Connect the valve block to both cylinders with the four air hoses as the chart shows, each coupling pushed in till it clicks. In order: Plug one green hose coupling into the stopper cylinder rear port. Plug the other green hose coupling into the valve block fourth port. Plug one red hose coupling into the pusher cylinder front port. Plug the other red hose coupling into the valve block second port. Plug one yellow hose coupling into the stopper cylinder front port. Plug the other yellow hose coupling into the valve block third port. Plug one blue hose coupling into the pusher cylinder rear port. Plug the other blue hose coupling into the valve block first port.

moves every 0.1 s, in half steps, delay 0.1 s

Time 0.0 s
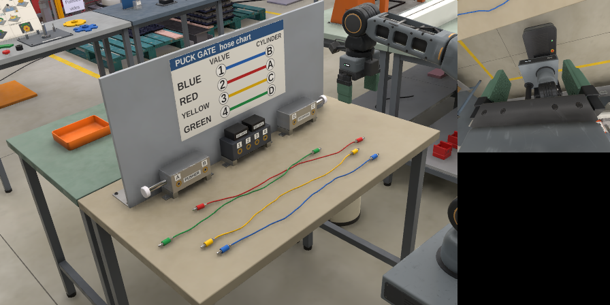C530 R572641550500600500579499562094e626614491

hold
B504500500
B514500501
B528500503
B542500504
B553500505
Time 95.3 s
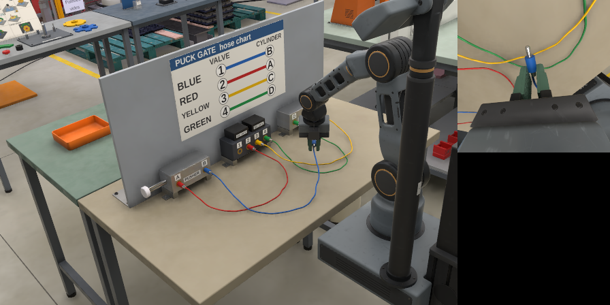C530 R549712607503599516599499489013e587616542

R405506493501464502500
R406506495501462502500
R405508497498462501500
R406508499498462501500
R408512500501462502500
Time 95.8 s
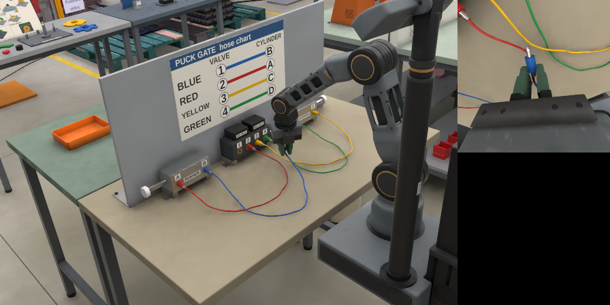C530 R522713606496599516597499526013e574620549

R417516506501462502500
R427518510501462502500
R444520517500464500500
R460522519500464500500
R477520517501472502500
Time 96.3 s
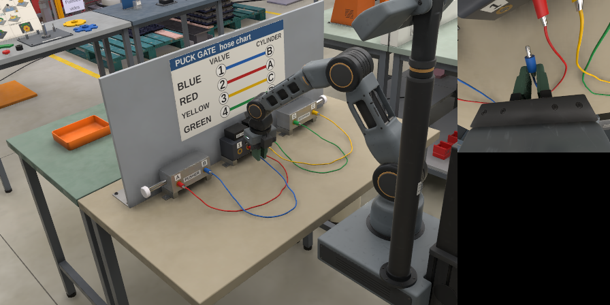C530 R504716608492599514584499554013e564625554

R488514513501482502500
R496506506500490500500
R499502503500496500500
hold
hold
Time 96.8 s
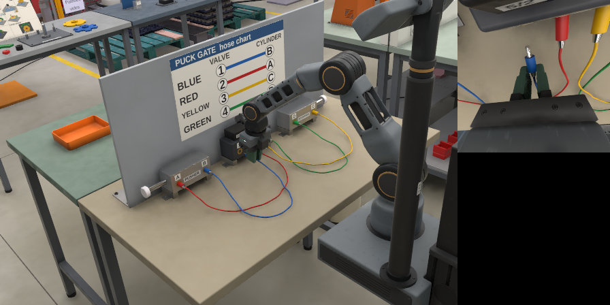C530 R500720610489599512575500567013e561628557

R496500508
R491500516
R488500519
R487498518
R489500515
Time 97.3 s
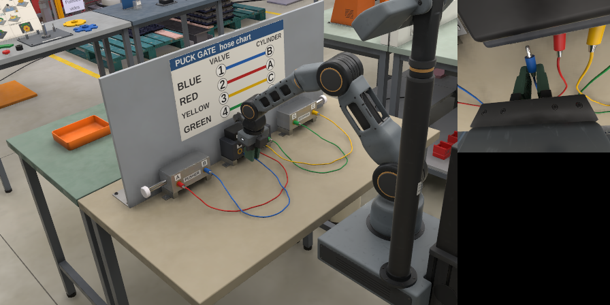C530 R498719614489599512575500567013e560630559

R487500516
R488500513
R488498513
R489496515
R486496518
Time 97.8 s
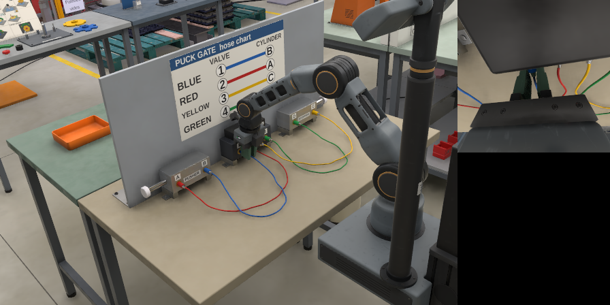C530 R495719617490599511575500567013e557633562

R485498516
R482498520
hold
hold
R492498507
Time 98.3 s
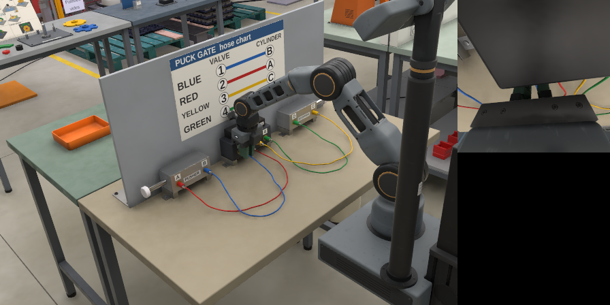C530 R494719618491599511575500566013e556634563

R495498504
R497498503
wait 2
R499498503
R502496499
hold
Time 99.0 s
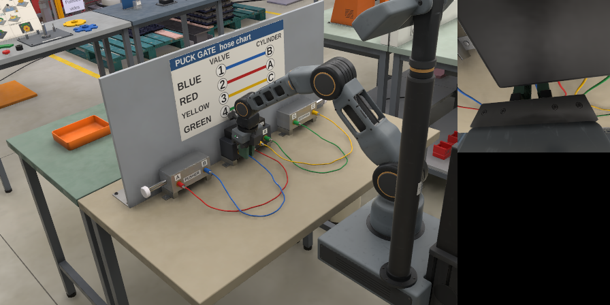C530 R494720618490599512575500567013e557633562

hold
R500498500501500502515
R499498503
hold
hold
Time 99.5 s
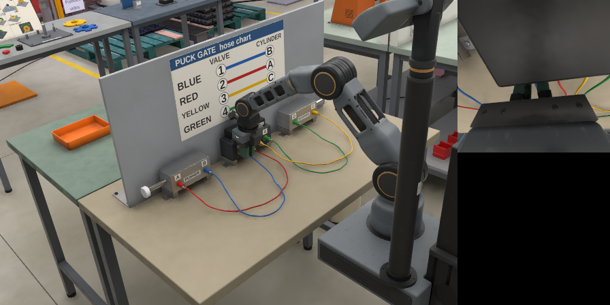C530 R494719618489599512575500567018e557633562

hold
hold
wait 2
R504486494
R510468488
R519446478
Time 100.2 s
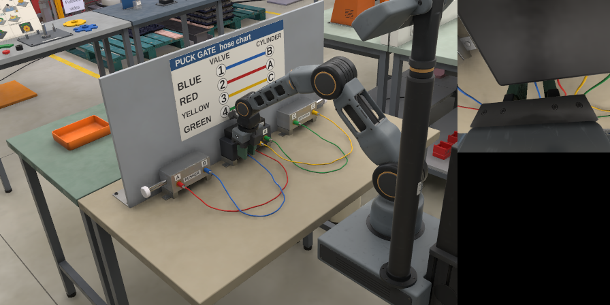C530 R494719618489599512575500567028e557633562

R527434470500500500540
R536430461499500498540
R544428452499500498540
R547432448500500500540
R545440449500500500540
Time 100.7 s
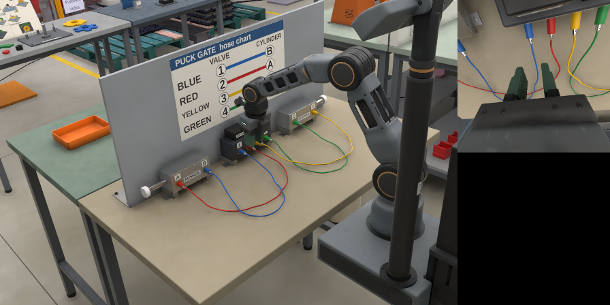C530 R502702609489599512575500567028e568623552

R539452455499500498540
R530462465499500498540
R521474475498500501540
R513484484
hold
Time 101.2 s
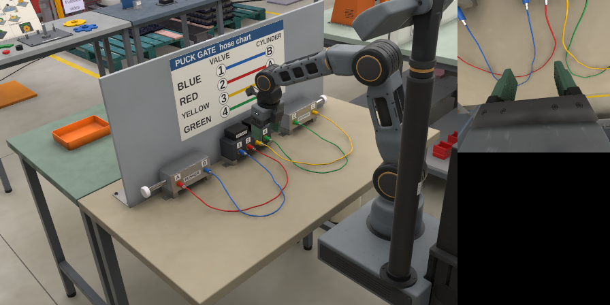C530 R512690599489599513575500567072e580617542

R502498499
hold
hold
hold
R500500500
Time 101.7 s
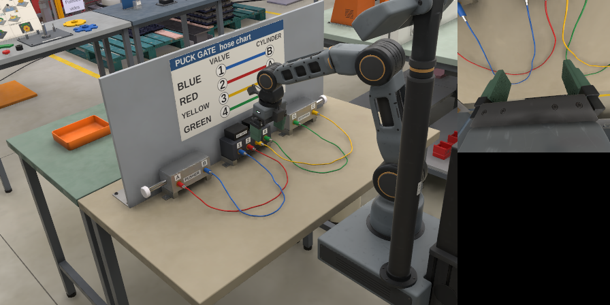C530 R513689598489599512575501567094e581617541

hold
hold
hold
hold
hold
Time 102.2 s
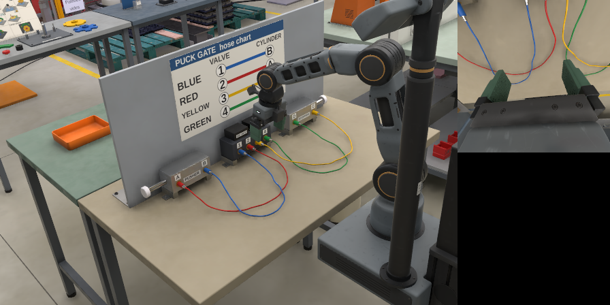C530 R513689598489599512575501567094e581617541

done
